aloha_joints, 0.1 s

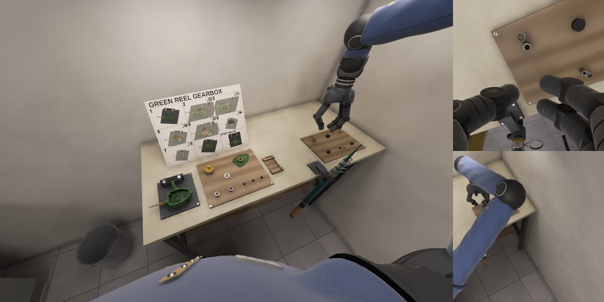R joints -40 137 24 106 -65 31 -130, 670 -486 134, -18 -5 -98, -8 -99 6, 20, tips 0 -22 176, 15 21 178, -15 21 178. Torso joints 599. Base. Camera 133 -8 591, 65 -1 -76, -2 -100 0
[-0.691, 2.385, 0.411, 1.855, -1.141, 0.546, -2.262, 0.13, 0.000, -0.022, 0.176, 0.015, 0.021, 0.178, -0.015, 0.021, 0.178, 0.599, 0.000, 0.000, 0.000]

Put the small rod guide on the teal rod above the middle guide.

[-0.765, 2.374, 0.413, 1.852, -1.066, 0.449, -2.389, 0.13, 0.000, -0.022, 0.176, 0.015, 0.021, 0.178, -0.015, 0.021, 0.178, 0.598, 0.000, 0.000, 0.000]
